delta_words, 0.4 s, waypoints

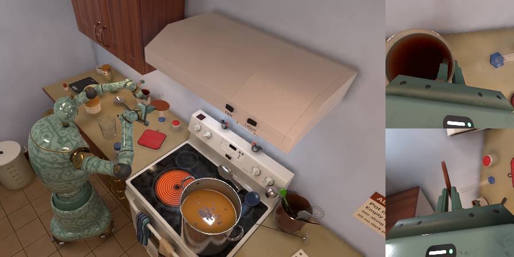R -181 1015 1220, 58 26 77, -16 97 -20, 9. L -298 1286 1671, 54 80 25, 41 1 -91, 11. Base. Camera 1375, 5 69 72, 100 -7 0

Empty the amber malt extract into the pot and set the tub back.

R right 0 close 9 L left 5 up 17 near 2 tipaway 1 tipleft 3 close 11 B500500500
